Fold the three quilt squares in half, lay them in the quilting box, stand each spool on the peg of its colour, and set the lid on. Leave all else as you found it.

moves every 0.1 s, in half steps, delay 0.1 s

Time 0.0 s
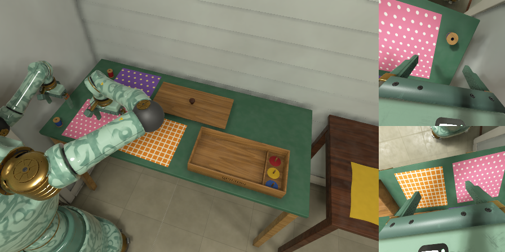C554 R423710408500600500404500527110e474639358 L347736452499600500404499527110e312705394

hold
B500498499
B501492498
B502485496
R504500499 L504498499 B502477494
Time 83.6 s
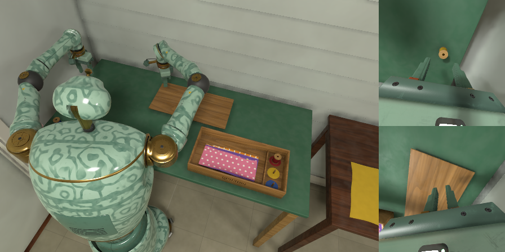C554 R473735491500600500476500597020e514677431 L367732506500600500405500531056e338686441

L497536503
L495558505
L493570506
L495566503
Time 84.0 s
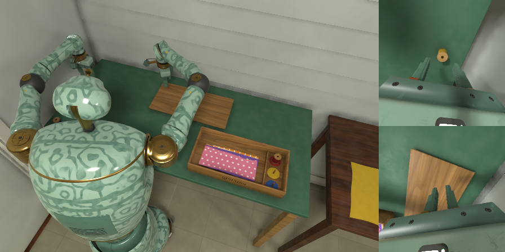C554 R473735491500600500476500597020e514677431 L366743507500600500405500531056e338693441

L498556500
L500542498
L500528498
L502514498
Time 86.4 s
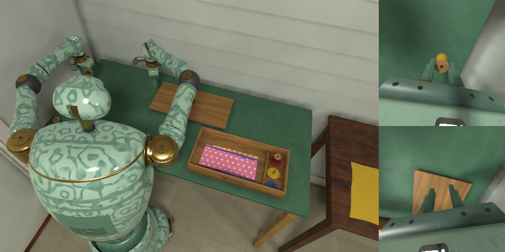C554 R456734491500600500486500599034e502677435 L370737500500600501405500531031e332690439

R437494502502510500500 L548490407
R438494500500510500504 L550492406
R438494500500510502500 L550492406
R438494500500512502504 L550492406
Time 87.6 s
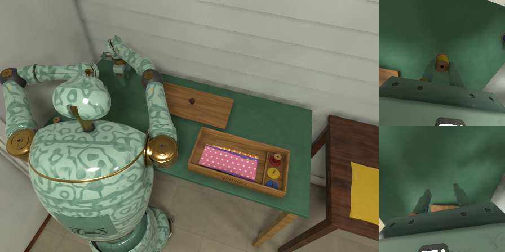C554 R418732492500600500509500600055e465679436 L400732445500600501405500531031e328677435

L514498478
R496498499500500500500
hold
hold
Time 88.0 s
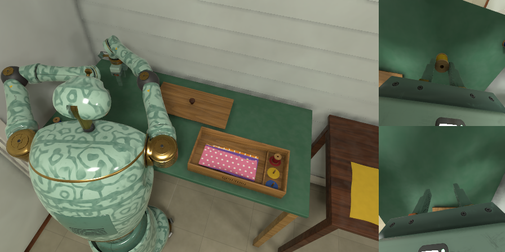C554 R416731492500600500509500600055e462679436 L402732442500600501405500531031e329676436

B499500500
B491497500
B477492500
B462487499
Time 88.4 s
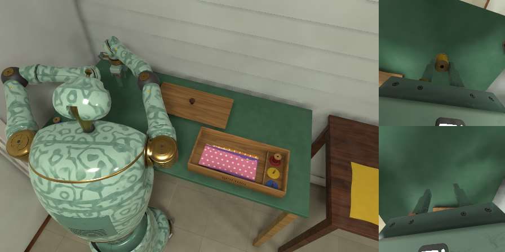C554 R417732488500600499509501600055e464679431 L403732439500600500405500531031e331676432

L502494489 B454484500
B454481504
B462485501
B476492498
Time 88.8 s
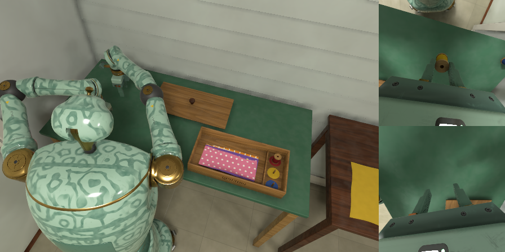C554 R423731468500600500509500600055e469679413 L409732419500600501405500531031e336676413

B491498500
B499501509
B501502523
B501501537
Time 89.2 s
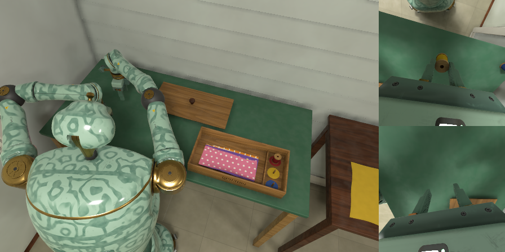C554 R421732467500600500507500600055e469679411 L407732417500600500404500529031e336676409

B500501549
B500500560
B500500568
B500500573
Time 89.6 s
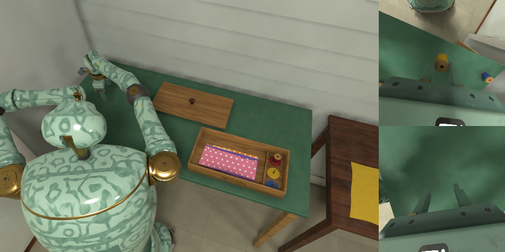C554 R396732463500600500492500600055e454679416 L390732412500600501401500514031e323676396

B500500575
B500500575
B500500571
B500500565
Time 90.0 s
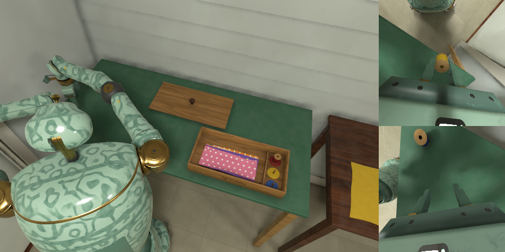C554 R358732451500600500467500595055e424679419 L366732400500600501401500489031e303676364

B500500557
B500500546
B500500534
B500500519
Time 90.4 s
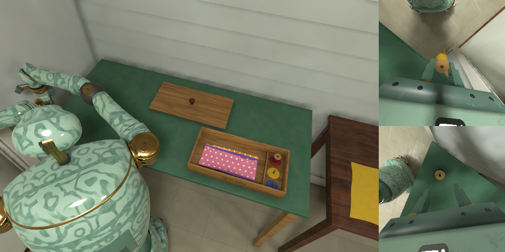C554 R339731440500600500454500589055e408679417 L353732390500600501403500475031e296676346

hold
hold
hold
hold
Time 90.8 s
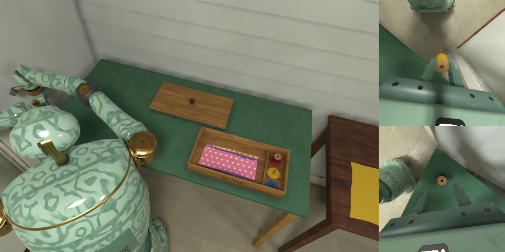C554 R337731439500600500453500588055e407679417 L352732389500600501403500474031e295676344

hold
R502516500
R504538499
R506558501
R504566501
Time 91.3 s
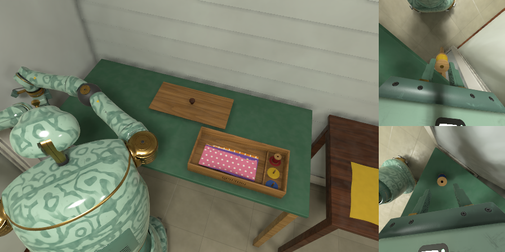C554 R338737439500600500453500588055e408683419 L352732389500600501403500474031e295676344

R504564499
R502556498
R502540500
R500528500
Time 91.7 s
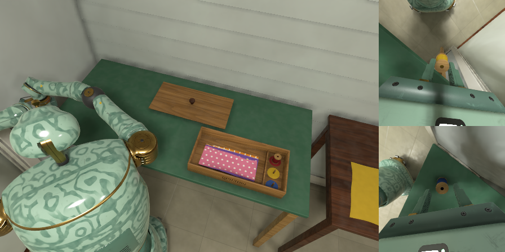C554 R338750439500600500453500588055e408690420 L352732389500600501403500474031e295676344

R500514500
hold
hold
R502498498500500500460
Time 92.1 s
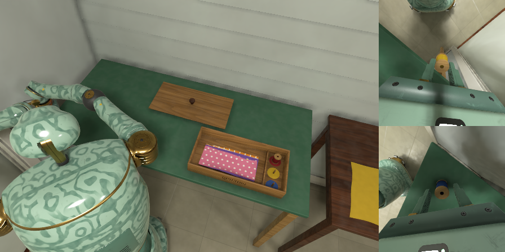C554 R338753439500600500453500588055e408691420 L352732389500600501403500474031e295676344

R502498498500500500460
R500498500500500500460
R500498500500500500490
R502498498500500500490
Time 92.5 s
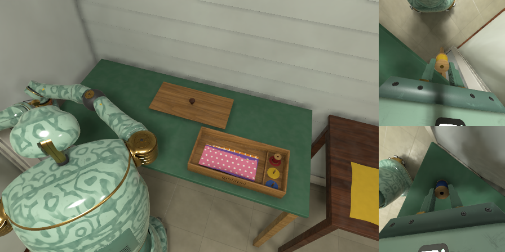C554 R338753439500600500453500588032e408691420 L352732389500600501403500474031e295676344

R502498498500500500490
hold
hold
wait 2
R500484500 L502498508
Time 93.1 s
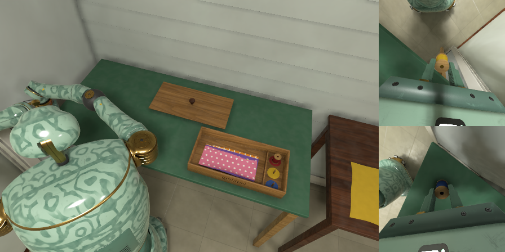C554 R338753439500600500453500588032e408691420 L352732389500600501403500474031e295676344

R500468500 L504498519500502500500
R502444502 L506498536
R509430504 L507498550500504500500
R528432516 L508498560
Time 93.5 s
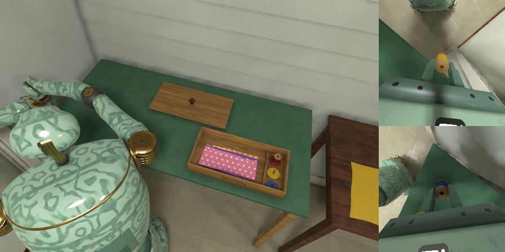C554 R339742439500600500453500588032e409685421 L353732396500600500403500476031e299676349

R550448532 L510500563502504500500
R572468547 L510500563502506500500
R589480556 L508498564
R596486560 L509498566500504502500
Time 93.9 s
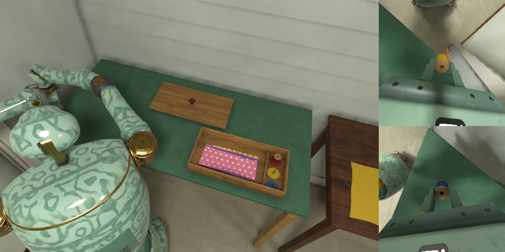C554 R352735449500600500453500588032e423678431 L355732410500600500402500479031e305678357

R594486561 L510498563500504502500
R589488558 L510498559502504500500
R584488553 L507498556502504500500
R564492539 L506498544
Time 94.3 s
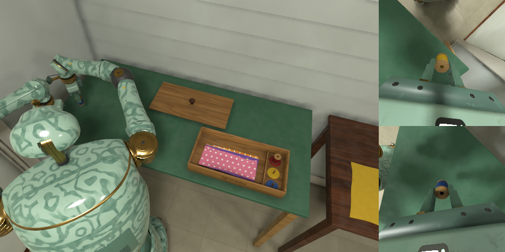C554 R371732461500600500453500588032e441675438 L356732423500600499402500482031e314680365

R543494525 L504498528502502500500
R519496512 L501498512502502500500
R505496503502500500500
hold
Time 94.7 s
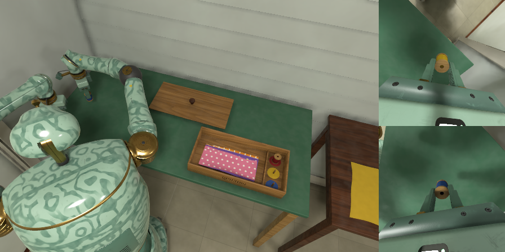C554 R377731465500600500453500588032e445675439 L357732427500600500401500483031e317680367

hold
hold
B499498496
B498494489
B496490480
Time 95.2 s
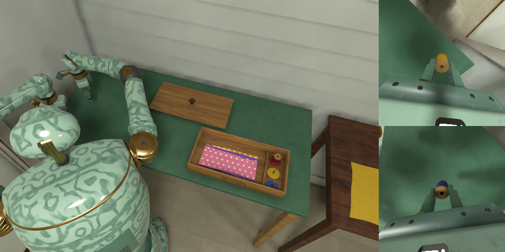C554 R380731466500600501454500589032e448675439 L359732428501600500401501484031e318680369

B495486472
B493482464
B492478456
B490474450
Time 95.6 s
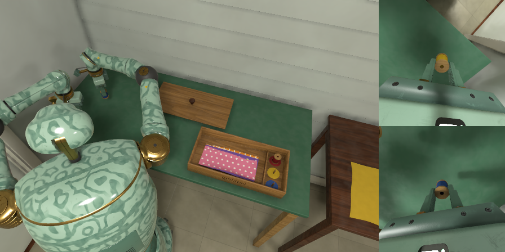C554 R404731471500600500464500593032e469675437 L380732436500600500400500495031e333680381

B489471444
B487468437
B486466431
B484464427
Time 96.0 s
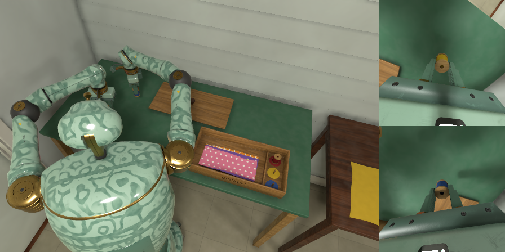C554 R449731475500600500482500598032e507675429 L419732444500600500401500513031e363680399

B484462424
B483460420
B483459418
B482458416
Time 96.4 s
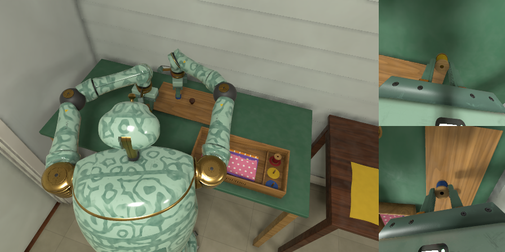C554 R506732467500600500505500600032e551675409 L469732444500600500407500536031e404680413

B482459416
B482458415
B482459417
B483460420
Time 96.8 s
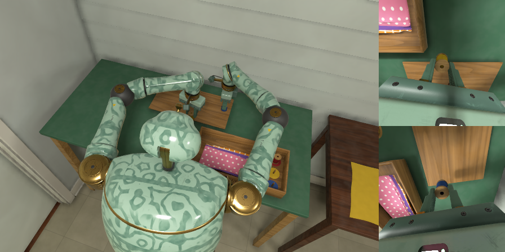C554 R562732444500600500530500595032e591675376 L521732431500600500418500558031e450680417

B483461422
B484463425
B485465429
B487467435
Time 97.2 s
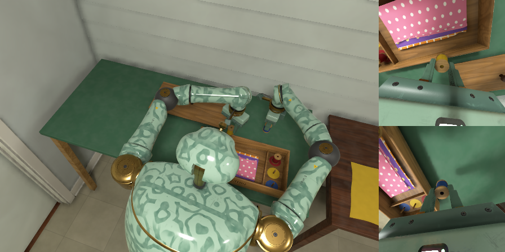C554 R607731411500600500550500586032e620675339 L564732408500600500434500575031e491680411

R498498498 B489470441
B490473447
B491477453
B492480460
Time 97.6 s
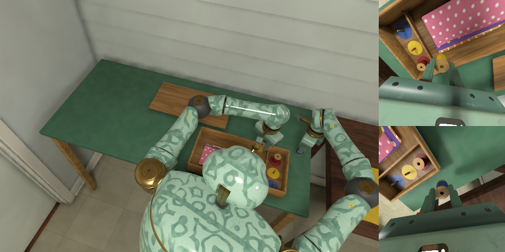C554 R634732382500600500564500577032e635675309 L591732386500600500447500584031e520680401

B494484469
B495488476
B497492484
hold
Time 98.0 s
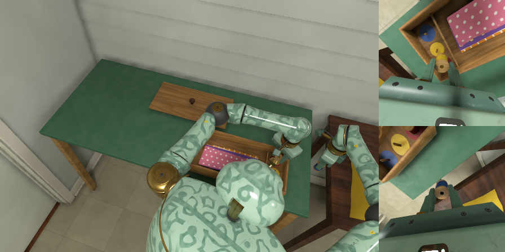C554 R644731367500600500569500572032e641675294 L602732375500600500453500588031e532680394

hold
hold
hold
hold
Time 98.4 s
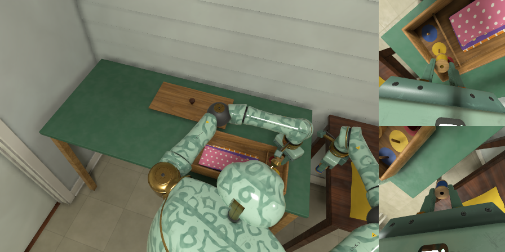C554 R644731367501600500569500572032e641675294 L602732375500600500453500588031e532680394

hold
hold
L503518493
L506540488
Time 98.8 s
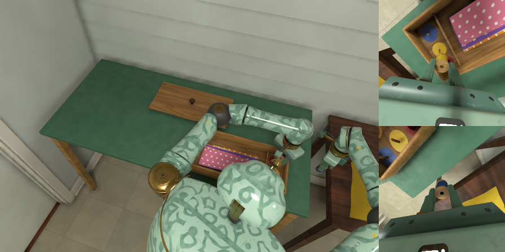C554 R644731367501600500569500572032e641675294 L602733374500600500453500588031e533681394

L506554490
L503552493
L501546496
L500538498
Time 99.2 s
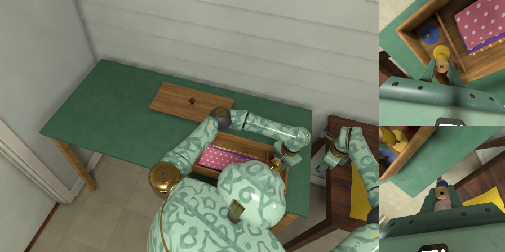C554 R645731367500600500569500572032e641675294 L603743373500600500453500588031e534687394

L500534498
L498530498
L500524498
L500516500
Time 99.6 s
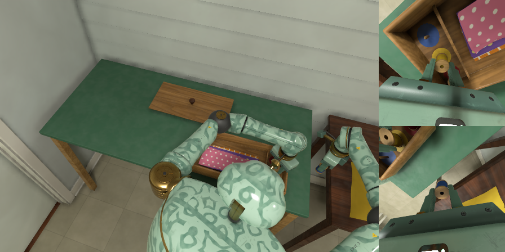C554 R645731367500600500569500572032e641675294 L603751373500600500453500588031e534692394

L500508500
hold
hold
L500500500
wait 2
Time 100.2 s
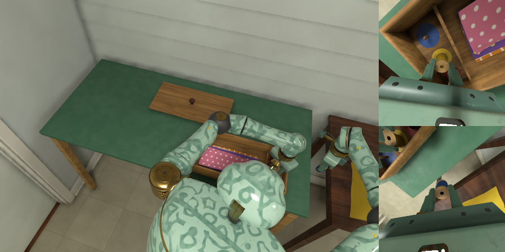C554 R644731367500600500569500572032e641675294 L603752373500600500453500588031e534693394

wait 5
L500498500500500500510
L500500500
L498502498
hold
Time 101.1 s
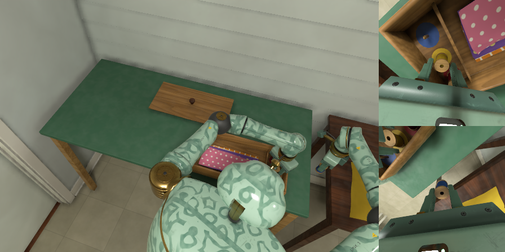C554 R645731367500600500569500572032e641675294 L603752373500600500453500588041e534693394

hold
L500492498
L500480498
L500460500
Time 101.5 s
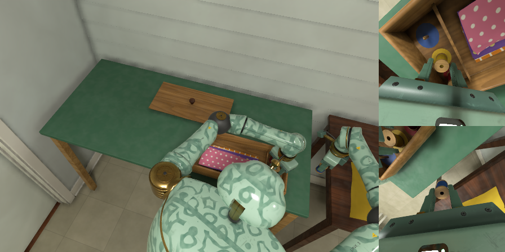C554 R645731367500600500569500572032e641675294 L603750373500600500453500588041e534692394

R498498498 L498438500
R485498495500502500500 L495434513
R467498491500506500500 L491444533
R446498488500512500500 L486464556
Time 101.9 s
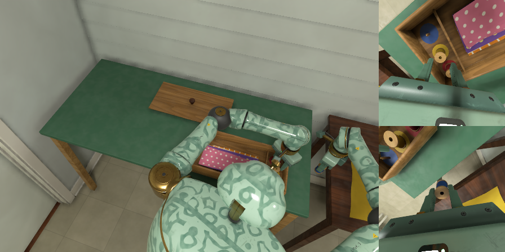C554 R641731367501600500571499571032e641674293 L603738376500600500453500588041e533684395

R425500484500516500500 L483482578
R414500481500518500500 L480494591
R407498478500520502500 L477496598
R407498478498520502500 L477496598
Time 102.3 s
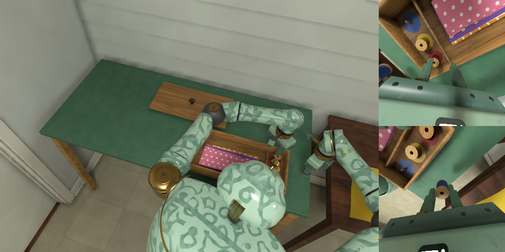C554 R624731363501600501579499561032e642674291 L599736395500600499453501588041e526685399

R409498478498520502500 L479498595
R409500480498518502500 L479498595
R414500481500518500500 L480498591
R429500484500514500500 L484498573
